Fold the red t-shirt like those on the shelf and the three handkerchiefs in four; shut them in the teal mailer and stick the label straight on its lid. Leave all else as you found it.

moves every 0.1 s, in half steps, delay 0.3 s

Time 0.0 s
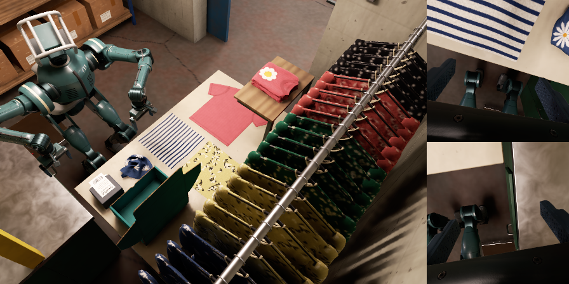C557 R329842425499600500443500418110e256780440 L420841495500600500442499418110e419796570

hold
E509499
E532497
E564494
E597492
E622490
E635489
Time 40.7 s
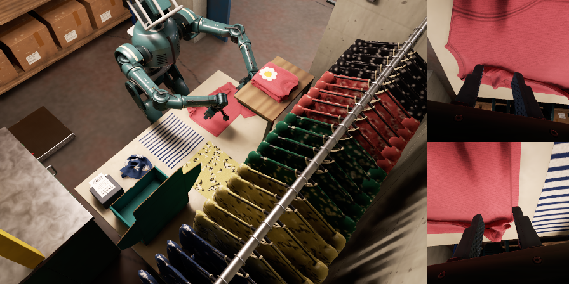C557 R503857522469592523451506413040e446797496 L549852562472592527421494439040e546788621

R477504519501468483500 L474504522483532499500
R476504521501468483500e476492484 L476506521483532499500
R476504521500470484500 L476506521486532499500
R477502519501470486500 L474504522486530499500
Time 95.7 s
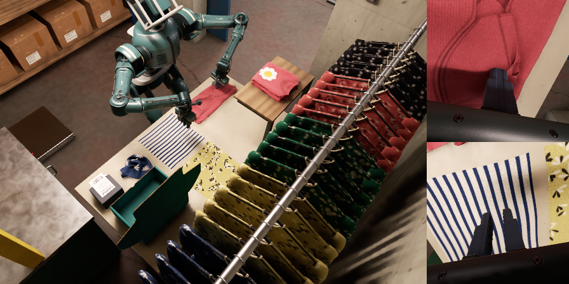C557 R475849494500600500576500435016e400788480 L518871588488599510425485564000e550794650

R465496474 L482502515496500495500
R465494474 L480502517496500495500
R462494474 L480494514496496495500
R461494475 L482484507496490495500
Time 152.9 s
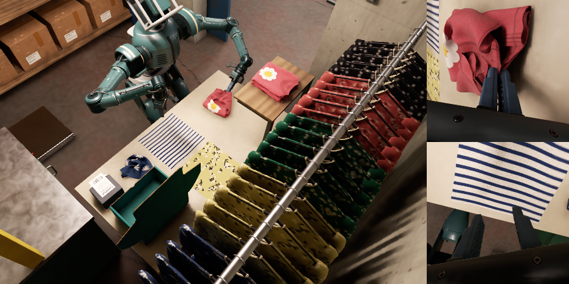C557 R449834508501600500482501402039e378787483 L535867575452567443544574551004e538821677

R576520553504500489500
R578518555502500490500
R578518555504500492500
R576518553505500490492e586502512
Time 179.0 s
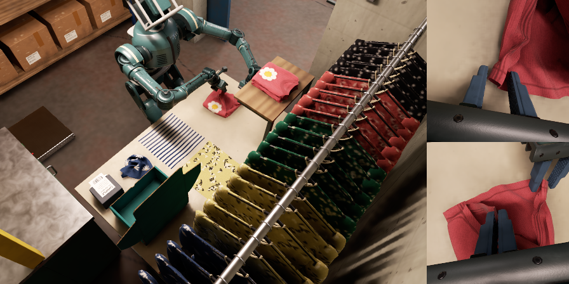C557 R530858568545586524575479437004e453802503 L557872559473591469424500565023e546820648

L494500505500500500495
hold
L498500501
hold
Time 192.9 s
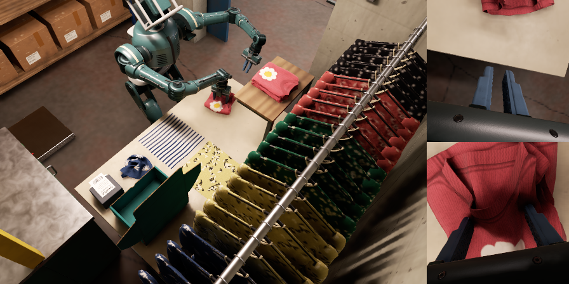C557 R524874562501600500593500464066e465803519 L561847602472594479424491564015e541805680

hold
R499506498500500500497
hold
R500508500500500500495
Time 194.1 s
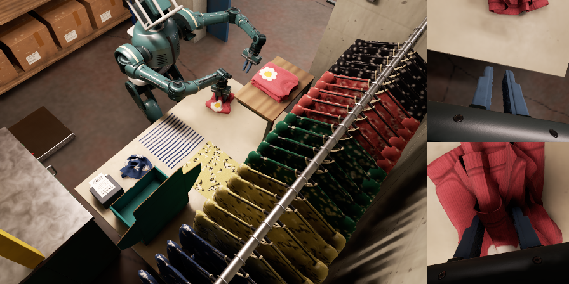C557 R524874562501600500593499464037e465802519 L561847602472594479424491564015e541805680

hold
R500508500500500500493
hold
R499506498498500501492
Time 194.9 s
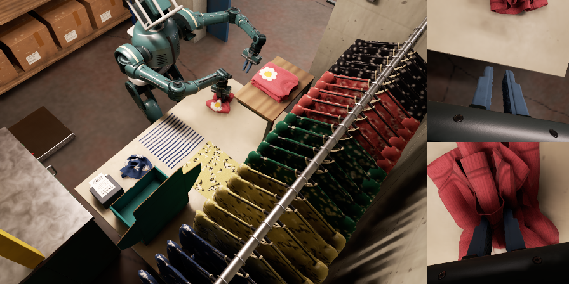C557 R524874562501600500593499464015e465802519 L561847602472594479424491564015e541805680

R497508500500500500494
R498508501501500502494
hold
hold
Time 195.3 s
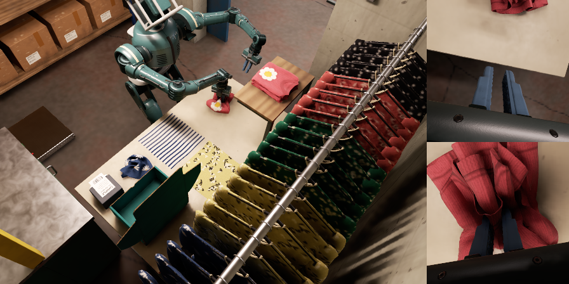C557 R524874562501600500593499464012e465803519 L561847602472594479424491564015e541805680

R497506500500500500500
hold
R498508501
hold
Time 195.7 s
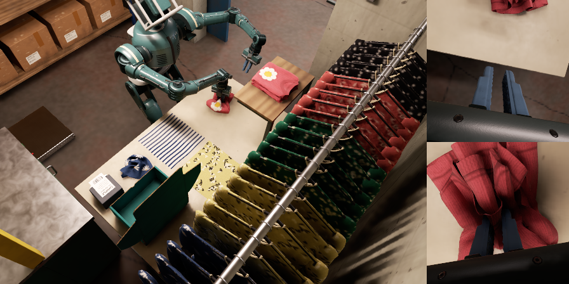C557 R524874562501600500593500464012e465803519 L561847602472594479424491564015e541805680

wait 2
R498506501
R497496500
R497486500
R498478501
R498474501
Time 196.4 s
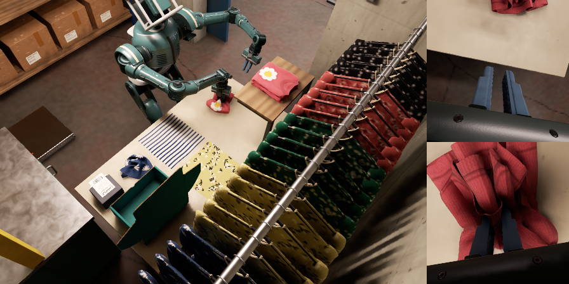C557 R524874562501600500593500464012e465802518 L561847602472594479424491564015e541805680

R499472498
R500470497
R499464496500500503500
R498458494500504503500
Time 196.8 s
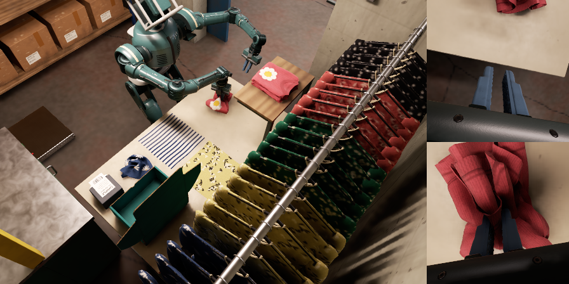C557 R524868562500600500593500464012e465800518 L561847602472594479424491564015e541805680

R496456493500506500500
R496458493
R496458493500504500500e492470491
R495458494500506500500
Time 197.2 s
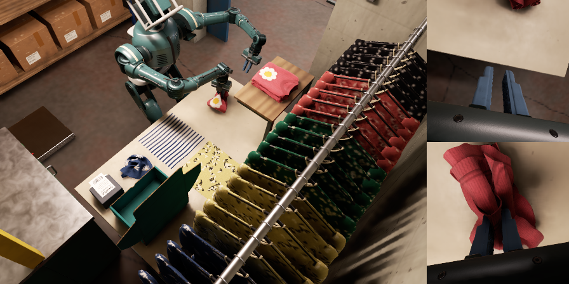C557 R523860561499600500592501462012e464796516 L561847602472594479424491564015e541805680

R496458493500506500500
R496460493500504500500
R499476496
R500492500
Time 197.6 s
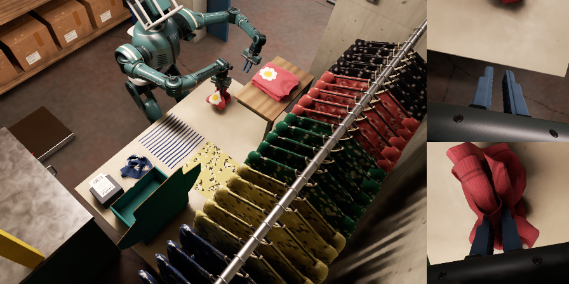C557 R523850559500600500591500458012e463790515 L561847602472594479424491564015e541805680

hold
R500500500
hold
hold
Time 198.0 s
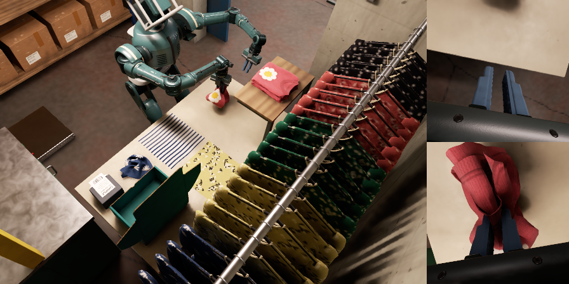C557 R522847559500600500591501458012e462788514 L561847602472594479424491564015e541805679

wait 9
B500498500
B500494500
B500489500
B501485500
B501482500
B501479500
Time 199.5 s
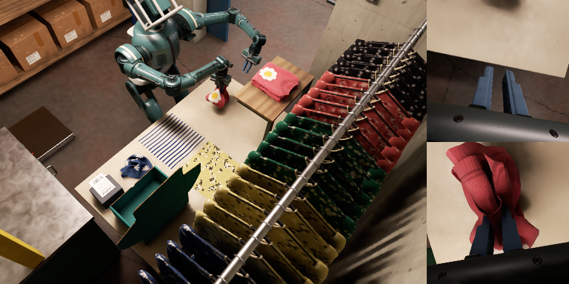C557 R521847558500600500591501458012e461788512 L560848601472594479424491564015e540805678

B501476500
B501473500
B501470500
B501467500
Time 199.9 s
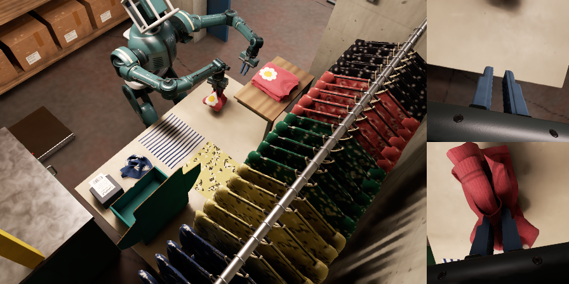C557 R516847551500600500591501458012e455788505 L555848594472594479424491564015e534805670

B501465500
B501464499
B501463499
B501463500
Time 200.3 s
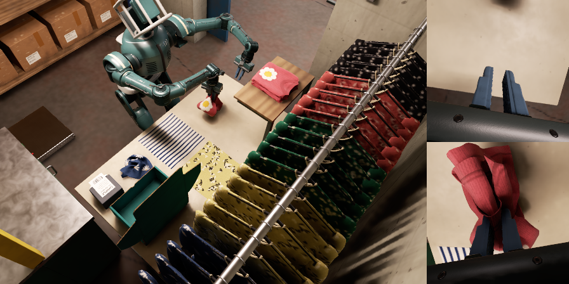C557 R508847540500600500591501458012e447788494 L546848583472594479424491564015e525805659

B501462500
B501462500
B501463500
B501465500
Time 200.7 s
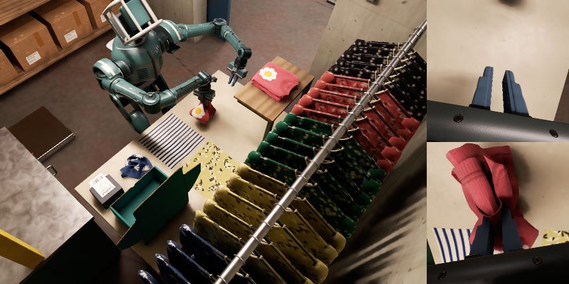C557 R497847527500600500591500457012e436788481 L536847570472594479424491565015e515805646

B501466500
B501467500
B501470500
B501473500
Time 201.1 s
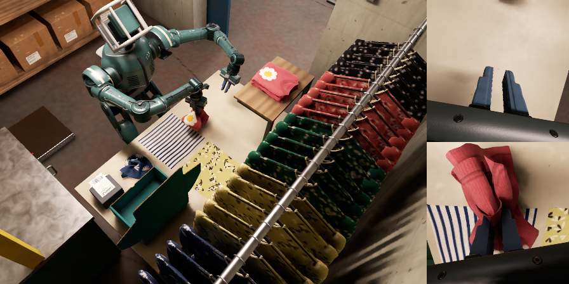C557 R487847515500600500590500457012e426788468 L526847557472594479424491565015e505805634

B501475500
B501478500
B501482500
B500486500
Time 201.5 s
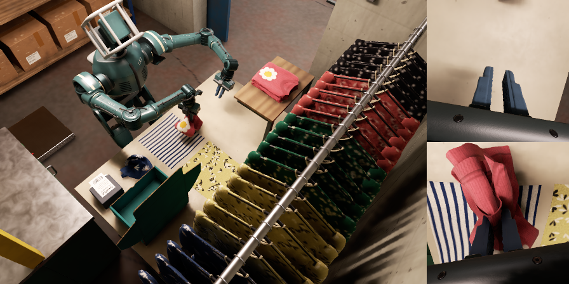C557 R479847504500600500590500457012e418788459 L518847547472594479424491565015e498805624

B500490500
B500494499
hold
hold
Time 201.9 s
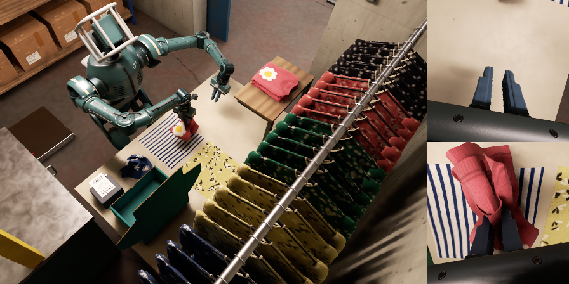C557 R475847498500600501590501457012e414788454 L513847541472594479424491565015e493805619

hold
hold
hold
hold
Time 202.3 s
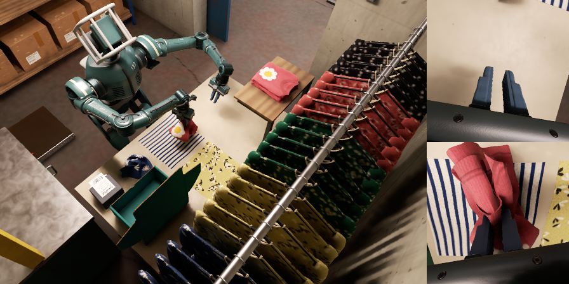C557 R474847498500600500590501457012e414788453 L513847540472594479424491565015e493805618

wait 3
R488480476500502500500
R475462453500504500500
R471454444500506500500
R469456445500506500500
R470456447500506500500
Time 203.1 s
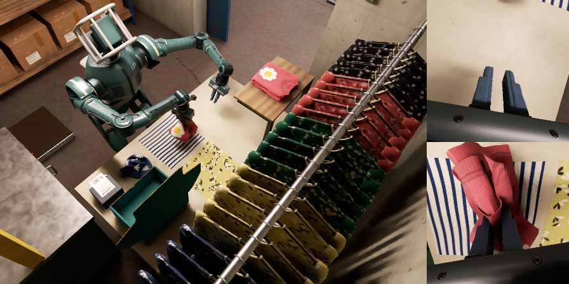C557 R472844494500600500590500456012e411787449 L513848541472594479424491565015e493805618

R470456447498506501500e459472467
R472454445497506500500
R471458444499506498500
R474468438500506500500
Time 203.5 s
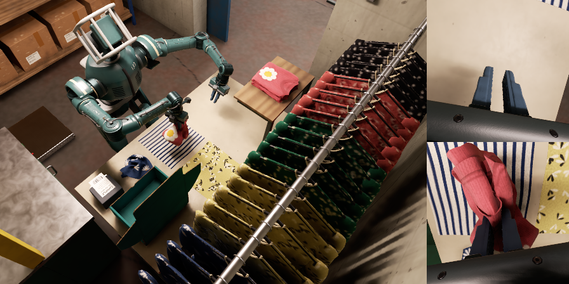C557 R466835482500600501588500453012e402782440 L513847540472594479424491565015e493805618

R477478430500506500500
R478488424497506500500
R478494422
R480494420499504498500e455498475
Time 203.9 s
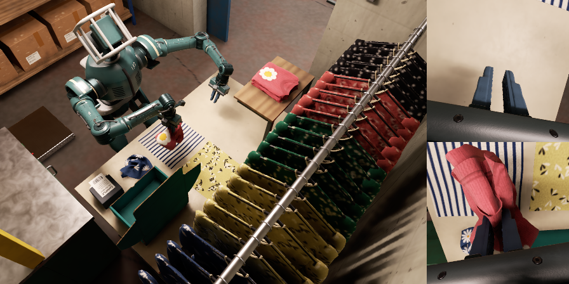C557 R459827469500600500586500449012e392779433 L513847540472594479424491565015e493805618

R480494420499506498500e455496478
R480494420497508497500
R480496420
R480494420499506498500
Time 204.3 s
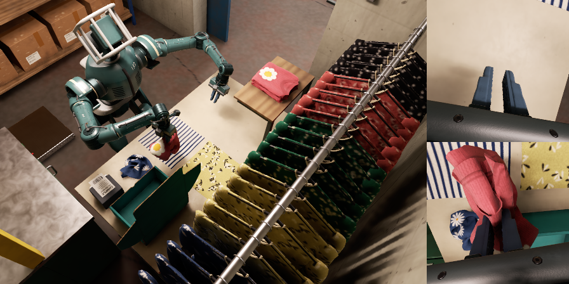C557 R455825452501600499584498446012e382779428 L513847540472594479424491565015e493805618

R480494420499506498500
R480494420497506497500
R481494422e472498492
R482496423499506498500e479498494
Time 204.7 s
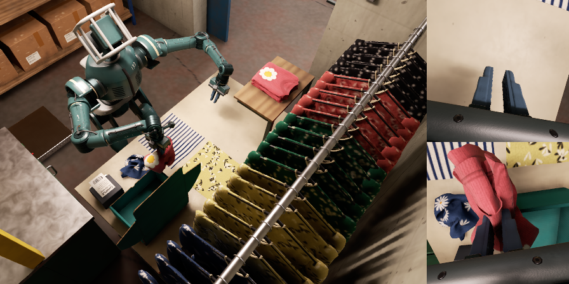C557 R450824434503600498582497442012e374781424 L513847540472594479424491565015e493805618

R482500426499506498500e485500495
R484508432499504498500
R488512437499504498500
R489514438498504501500
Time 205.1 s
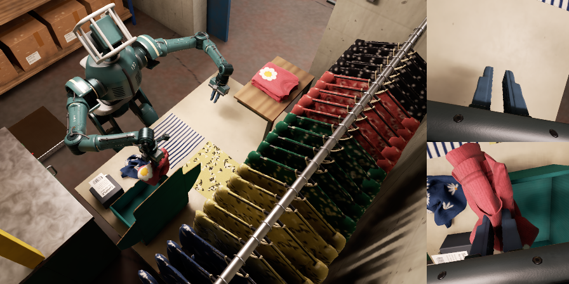C557 R446823417504600497579495439012e369781423 L513847540472594479424491565015e493805618

R489514438500504500500
R489514438500504500500
R488514439500506500500
R491520450
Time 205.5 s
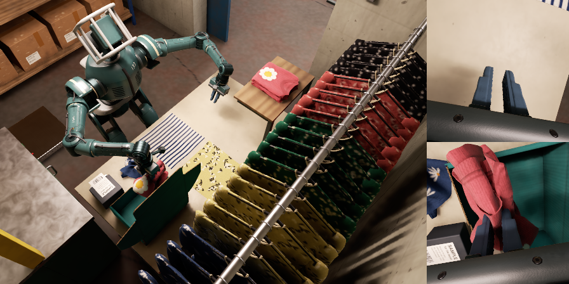C557 R442826403504600497578495438012e369783422 L513847540472594479424491565015e493805618

R493526461
R497536479
R501544492500502500500
R500546497501502502500
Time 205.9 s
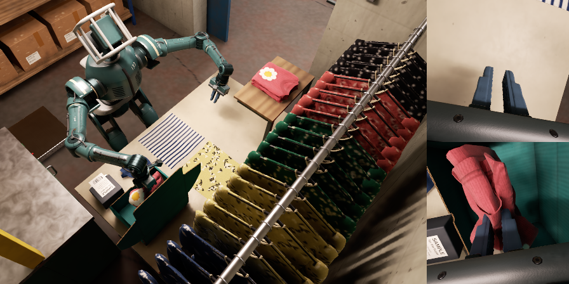C557 R440830391504600497576495436012e370785422 L513847540472594479424491565015e493805618

R502548499e504512499
R503548500501500502500
R500546500
R500546500501502502500
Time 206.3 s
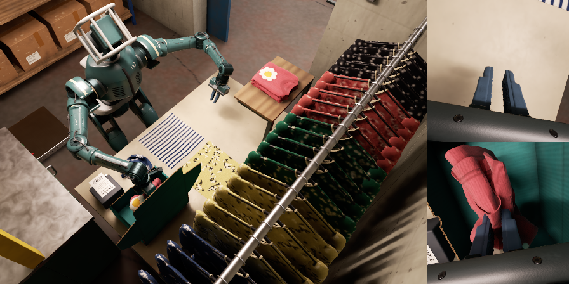C557 R440839388503600498576496435012e371789422 L513847540472594479424491565015e493805618

R500546497501502502500
R502548499501500502500
R502548499501500502500
R502546499
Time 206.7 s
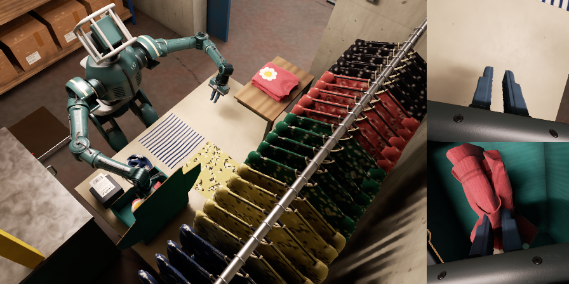C557 R440850388502600499576498435012e372794422 L512847540472594479424491565015e493805618

R500544500501502502500
R500526500
R500508500
hold
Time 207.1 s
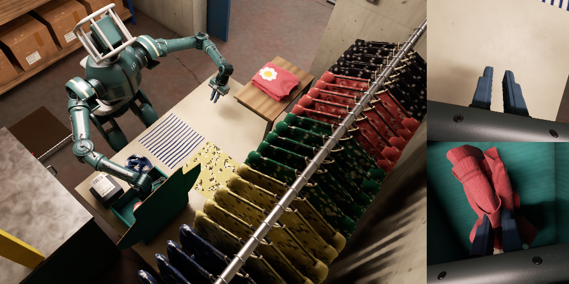C557 R440860388500600500576499435012e374799423 L513847540472594479424491565015e493805618

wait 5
R497504500500500500500
R494510502
R491514505
R491514508
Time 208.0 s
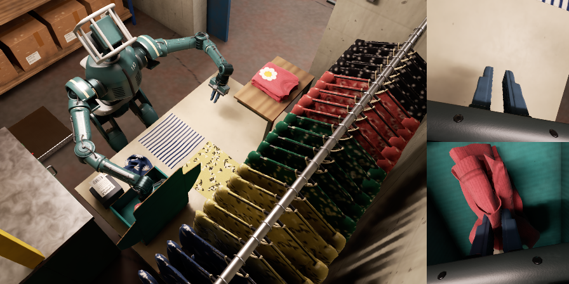C557 R440863388500600500576500435012e374799423 L513847540472594479424491565015e493805618

R489514509
R491516508
R497516503
R503514497
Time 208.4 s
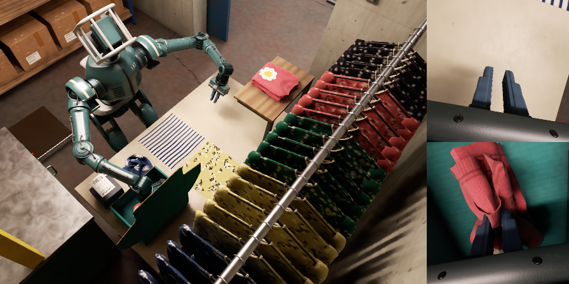C557 R438865389500600500576500435012e371801422 L513847540472594479424491565015e493805618

R506514495
R509514492500500500500
R509514492
R509512492500500500500
